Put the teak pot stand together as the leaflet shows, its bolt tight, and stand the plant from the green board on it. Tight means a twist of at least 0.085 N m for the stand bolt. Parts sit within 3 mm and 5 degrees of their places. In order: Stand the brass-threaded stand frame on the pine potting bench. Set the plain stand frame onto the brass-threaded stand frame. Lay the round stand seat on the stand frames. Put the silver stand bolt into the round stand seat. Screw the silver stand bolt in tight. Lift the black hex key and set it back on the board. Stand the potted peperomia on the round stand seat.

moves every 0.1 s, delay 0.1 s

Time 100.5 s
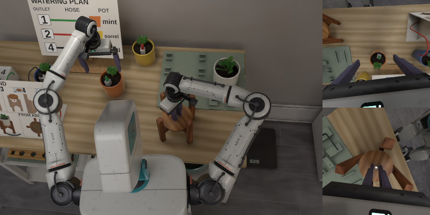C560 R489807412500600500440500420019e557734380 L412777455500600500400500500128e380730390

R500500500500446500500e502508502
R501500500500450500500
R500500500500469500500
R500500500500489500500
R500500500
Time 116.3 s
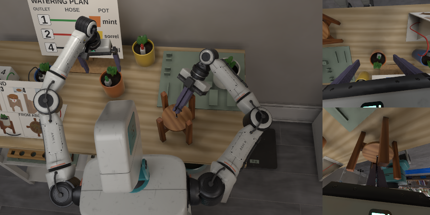C560 R488795411449571451570501428005e563766384 L412777455500600500400500500128e380731390

R500502500500508500500
R500502500500517500500
R500502500500520500500
R500502500500519499500
R500502500499519499500e520496478
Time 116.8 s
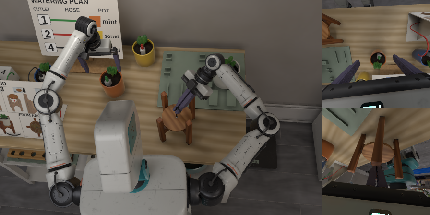C560 R488795411440570462554501416005e570767377 L412777455500600500400500500128e380731390

R500502500499519500500
R500502500499518500500
R500503500499518499500
R500503500499517499500
R500504500500516499500
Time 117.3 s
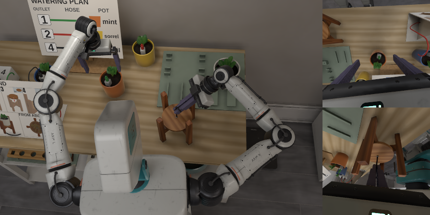C560 R488795412431570485522501402004e580766365 L412777455500600500400500500128e381731390

R500504500500515499500
R501504500499515500500
R501504500499515500500
R500503500499516499500
R500503500499516499500
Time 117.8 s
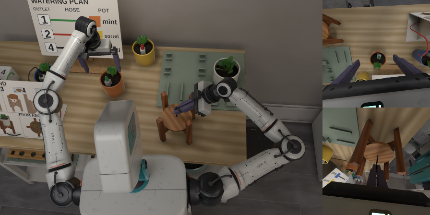C560 R488795412429570506493501400004e586765355 L412777455500600500400500500128e381731390

R501503500499515499500
R501503499499510499500
hold
hold
R501503499499497499500
